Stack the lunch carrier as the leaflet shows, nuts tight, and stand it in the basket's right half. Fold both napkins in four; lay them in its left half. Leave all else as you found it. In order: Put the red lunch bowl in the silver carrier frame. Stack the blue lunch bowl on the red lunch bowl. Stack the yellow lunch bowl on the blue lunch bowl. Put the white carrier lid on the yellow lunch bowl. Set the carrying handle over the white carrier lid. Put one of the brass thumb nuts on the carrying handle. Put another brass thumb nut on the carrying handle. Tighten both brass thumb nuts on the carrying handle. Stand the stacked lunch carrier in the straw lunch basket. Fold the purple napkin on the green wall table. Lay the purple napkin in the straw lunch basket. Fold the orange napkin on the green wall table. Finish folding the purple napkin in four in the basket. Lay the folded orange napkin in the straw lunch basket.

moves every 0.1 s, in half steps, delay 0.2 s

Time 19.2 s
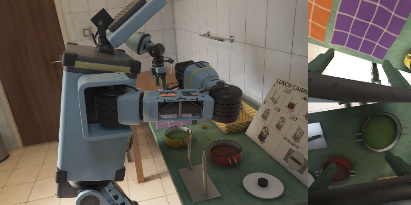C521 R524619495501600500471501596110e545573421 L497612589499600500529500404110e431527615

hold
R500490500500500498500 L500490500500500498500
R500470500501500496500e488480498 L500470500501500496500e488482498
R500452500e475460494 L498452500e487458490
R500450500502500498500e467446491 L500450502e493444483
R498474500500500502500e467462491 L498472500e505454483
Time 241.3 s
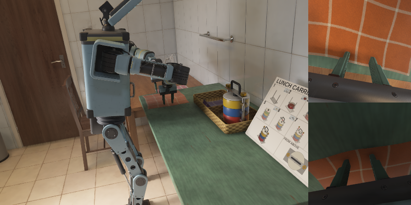C521 R505654634496597522402500482045e521583548 L493655693503598478402499482044e437570749

L500500500
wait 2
R500502500 L500502500
R500504500 L500504500
R500506502 L500506498
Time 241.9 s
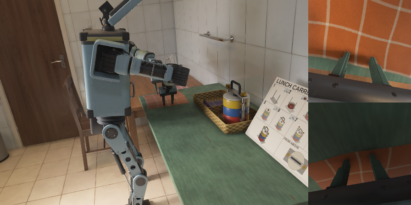C521 R505655634496597522402500482045e521584548 L493655693503598478402499482044e437570749

R500506502
hold
L500506500
hold
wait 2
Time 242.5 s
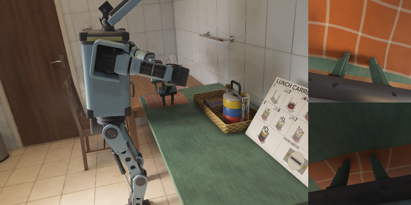C521 R505655635496597522402500482045e521584548 L493656693503598478402499482044e437571749

L498506500498500502500
hold
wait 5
R500506500498500500490 L498506500502500502490
R500506500498500500490 L498506500502500502490
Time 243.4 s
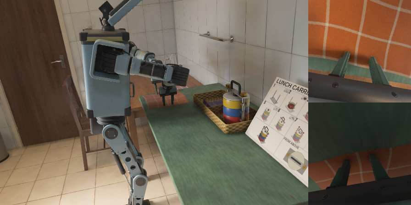C521 R505655635496597522402500482045e521584548 L493656693503597477402499482044e437571749

R500506500500500500490 L500506500500500500490
R500506500500500500490 L498506500500500500490
R500506500500500500490 L498506502500500502490
R502506498498500500490 L500506502500500502490
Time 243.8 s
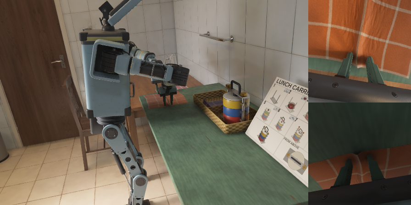C521 R505655635496597522402500482025e521584549 L493656693503598478402499482025e438571749

R502506498500500500490 L500506502500500500490
R500506500502500500492 L500506500500500500493
R500506500500500500493 L498506500500500502494
R500506498498500500495 L498504500
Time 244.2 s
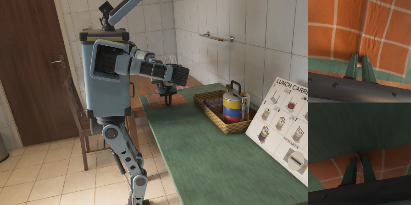C521 R505655635496597522402500482005e521584548 L493656693503598478402499482006e438571749

R500504498 L498502502
R500502498 L498500502
R500498498 L500498502
R500496498 L500496502502500500500
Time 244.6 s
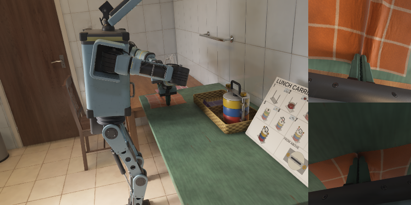C521 R505655635496598522402500481002e521584549 L493655693502597478402498482002e438571749

hold
hold
hold
R498478498500502502500 L502478500
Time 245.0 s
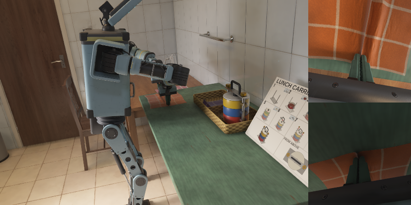C521 R505654634496598522402501481002e521583548 L493655693502598479402498482002e438570749

R497456495499502504500 L502454500498502500500
R495440493499504504500 L506438499498504500500
R489434492499508504500 L509434497498506500500
R485430490498512502500 L513430494500512500500
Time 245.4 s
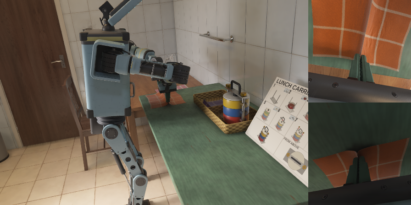C521 R504646634495597522401499483002e522580547 L494646693502597478401498484002e436568750

R482434487498516502500 L515432492500516500500
R478438486500520500500e507464493 L520436489500520500500
R476440486500522498500 L524440488502524500500
R470442485498528498500 L531444483502530498500
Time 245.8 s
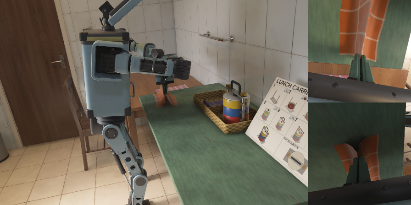C521 R500631631497597522400498495002e524572545 L497631691500597477400498495002e438564750

R464450484498534500500 L534450477500534498500
R464462486500536500500 L535462473500536498500e555488484
R468476487500534498500 L535478473500534500500
R480500487500528500500 L536500477502526502500
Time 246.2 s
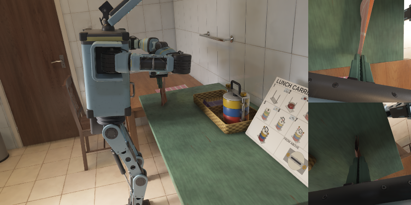C521 R493620628503597522402499519002e525567546 L504621687495597478402500520002e448562747

R498518488499520504500 L538516479502518502500
R523536485501510508500 L542534480503510507500
R542540480504504511500 L549540481505502509500
R554540478504500511500 L556540480504500511500
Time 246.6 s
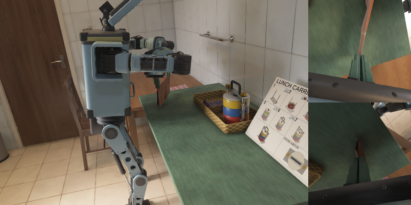C521 R493623625504598522406497534002e525570544 L513623682489597480406497534002e461564742

R556536476504500511500 L558534481504500511500
R554538478504500513500 L553536482504500511500
R552542480504500513500 L551540482507498509500
R552544480504500513500e486516461 L551544484507498509500
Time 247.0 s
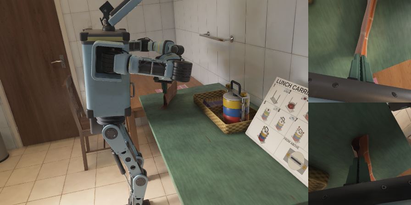C521 R504631621496597525407487534002e523575531 L525632677480596482407487534002e475568731

R550546479506500513500e487516468 L551546484506500511500
R547550481506500513500e486520474 L547548485504500511500
R543556480504500513500 L545552487504500511500
R545550483506500511500 L549548487506500511500
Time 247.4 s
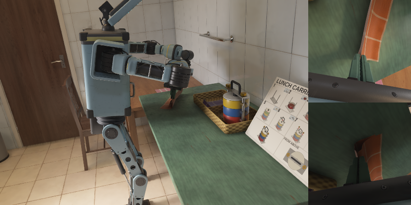C521 R515642617487595528409477534002e520579525 L535642673471595486408477533002e486573717

R543548480506500513500 L547548485508500511500
R539540482504500513500 L542538488507500509500
R532530487503500509500 L533526493505500507500
R517518493501498504500 L518516499
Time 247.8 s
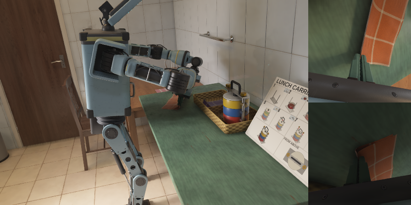C521 R524652613478592532411468533002e517585523 L545652670463592489411468533002e495578697

hold
R500500498500500500500
hold
R500502498500500500528 L501500504502498500528
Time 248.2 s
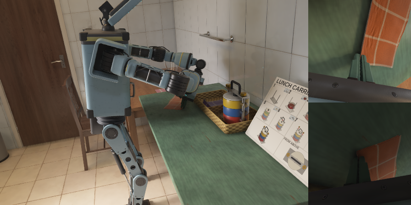C521 R527654612476592532412466533002e517586523 L547654669461592490412466533002e497580690

hold
hold
hold
hold
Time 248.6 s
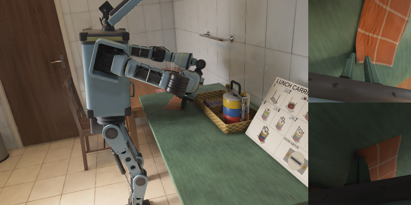C521 R527654612477592532412466533002e517586523 L547654669461591490412465532030e497580690

hold
hold
hold
R504498499 L502496498
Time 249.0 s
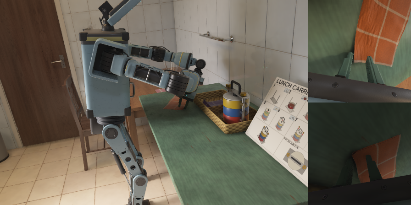C521 R526654612476592532412466533029e517586523 L547654669461592490412466532030e497579690

R510482498 L509478495
R515458492500500500504 L515456492498500498504
R517440478500498500500 L519444483499494494500
R516436462498494498500e505458468 L519444469497488491500e503466521
R508446436497490493500e494458448 L513454443496480485500e497470532
